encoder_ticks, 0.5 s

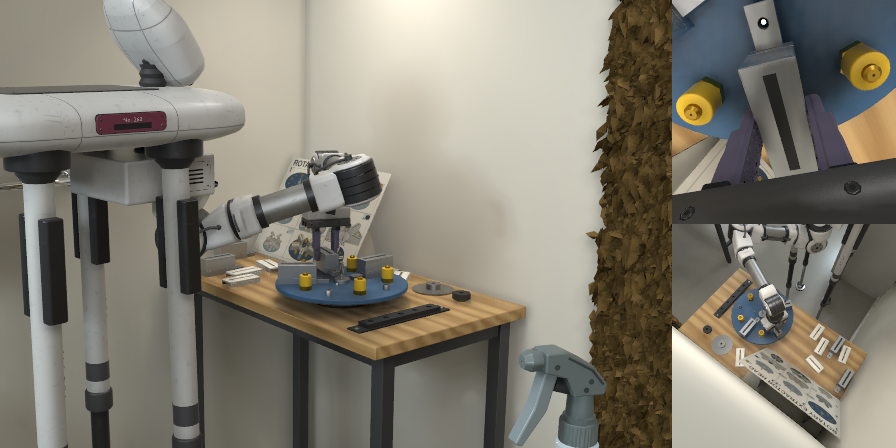R joints 51 108 -87 111 -72 86 -6, 691 50 86, 0 0 -100, -92 40 0, 33. Torso joints 590. Base. Camera -824 -1472 595, 70 69 -20, 70 -71 1
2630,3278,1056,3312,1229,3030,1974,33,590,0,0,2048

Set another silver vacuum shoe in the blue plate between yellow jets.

2629,3272,1049,3316,1222,3024,1973,1,590,0,0,2048
